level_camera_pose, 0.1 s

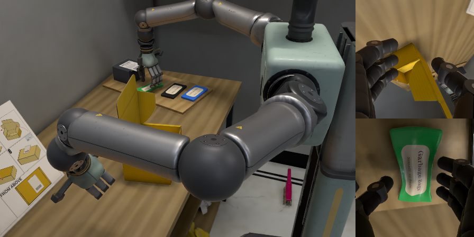R -149 743 1505, 1 100 -1, 77 -1 -64, 59, tips 0 -39 145, 23 38 146, 0 37 147, -23 38 146. L -234 627 700, -1 82 58, -77 -38 52, 45, tips 0 32 145, 23 -30 147, 0 -30 147, -23 -30 147. Base. Camera 799, -1 54 84, 100 2 0
R463686626501600499577499436059t500500500i500500500m500500500r500500500 L442657425499582558423462552045t500500500i500500500m500500500r500500500 B500500500

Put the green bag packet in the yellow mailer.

R463688626501600499572499431062t500498500i500501500m500501500r500502500 L442657425499582558423462552044i500501500
